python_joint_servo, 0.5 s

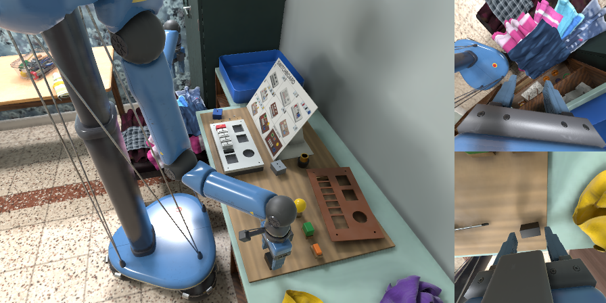R joints 48 5 96 0 -101 -53, 339 -503 858, 0 0 -100, 9 -100 0, 58. L joints 68 -3 116 0 -113 -119, 200 520 919, 0 0 -100, 77 63 0, 55. Torso joints 753. Base. Camera 111 -872 1681, 18 70 -69, 97 -24 0
right.servo_j([0.839, 0.083, 1.676, 0.003, -1.755, -0.930])
right.gripper.move(0.058)
left.servo_j([1.195, -0.050, 2.021, 0.000, -1.967, -2.079])
left.gripper.move(0.055)
torso.move(0.753)
base.move(0.000, 0.000, 0.000)

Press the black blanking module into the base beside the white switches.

right.servo_j([0.840, 0.079, 1.621, 0.003, -1.697, -0.932])
